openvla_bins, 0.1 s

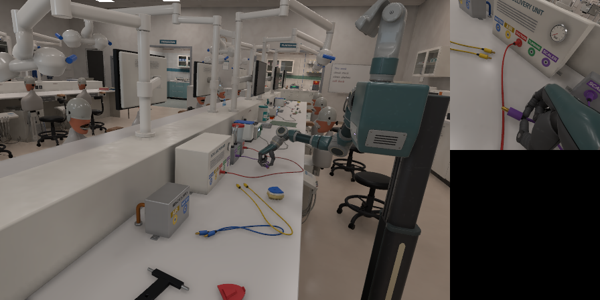R 228 98 1516, -2 100 -2, -99 -2 -13, 0, tips 17 35 106, 19 54 108, 6 43 68, -10 40 60, -21 39 55. Base. Camera 1385, 6 -96 -27

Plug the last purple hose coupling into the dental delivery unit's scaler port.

128 128 128 128 128 128 0 128 128 128 129 128 128 128 129 127 128 128 128 128 128 128 128 128 128
